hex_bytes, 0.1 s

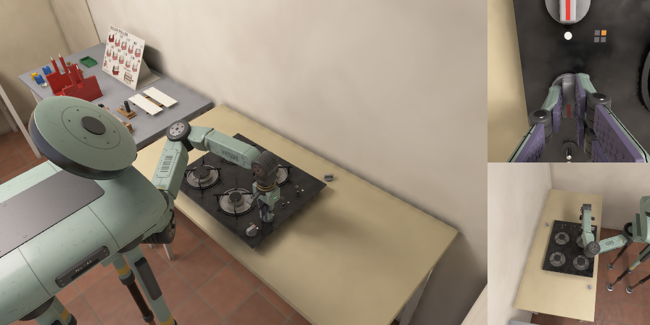R 1 1074 917, 0 100 1, -69 -1 73, 11. Base. Camera 1972, -5 66 75, 100 8 0

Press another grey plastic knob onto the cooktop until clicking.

80180081C800800800FFF800800800
